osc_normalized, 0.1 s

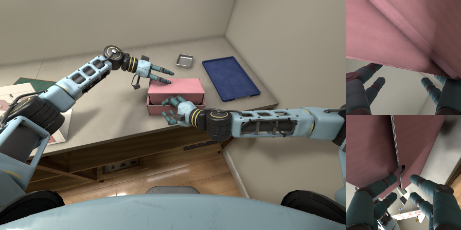R 431 16 90, 59 65 -48, -64 1 -77, 22, tips 19 -18 131, 19 19 131, -19 20 131, -19 -20 131. L 593 29 103, 7 -88 -47, 75 36 -55, 70, tips 19 43 131, 19 -43 130, -19 -43 131, -19 43 131. Base. Head 0 58. Camera 122 0 535, 53 0 -85, 0 -100 0

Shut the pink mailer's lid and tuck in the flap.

[-0.007, -0.002, 0.004, 0.000, 0.000, 0.000, 0.53, -0.001, -0.010, -0.005, 0.000, 0.000, 0.000, 0.000, 0.000, 0.000, 0.000, 0.000, 0.000, 0.000, 0.000, 0.000, 0.000, 0.000, 0.000, -0.26, 0.000, 0.000, 0.000, 0.000, 0.000, 0.000, 0.000, 0.000, 0.000, 0.000, 0.000, 0.000, 0.000, 0.000, 0.000, 0.000, 0.000]
